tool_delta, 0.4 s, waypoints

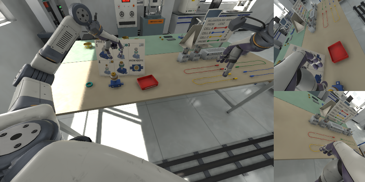R 384 235 353, 0 100 0, 37 0 93, 96, tips 15 -12 123, 21 106 124, 4 106 125, -13 107 122, -28 104 102. L -128 268 511, 0 100 0, -84 0 -54, 40, tips 16 -22 124, 23 -76 125, 6 -78 125, -10 -41 65, -22 -39 59. Head 22 49. Camera 1372, 0 75 66, 100 0 0

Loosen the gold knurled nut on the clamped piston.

R500500500500500500500 L456512552500500558510t499508501i500497500m500499501r500500501l500500500
